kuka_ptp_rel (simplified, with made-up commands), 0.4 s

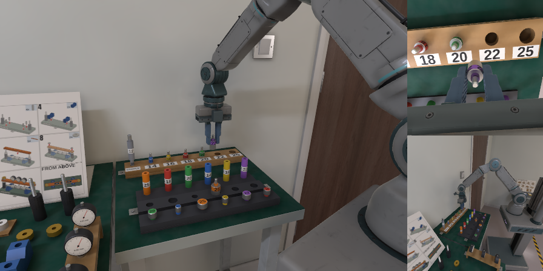R joints 8 41 11 93 -9 47 24, 613 -8 87, -1 0 -100, -30 -95 0, 21. Torso joints 519. Base. Camera 12 471 392, 76 -55 -35, -59 -81 1

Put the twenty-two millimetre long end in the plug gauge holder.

PTP_REL {A1 2.07, A2 4.59, A3 -0.72, A4 -4.02, A5 -0.28, A6 -0.61, A7 -2.90}
GRIP(0.0)
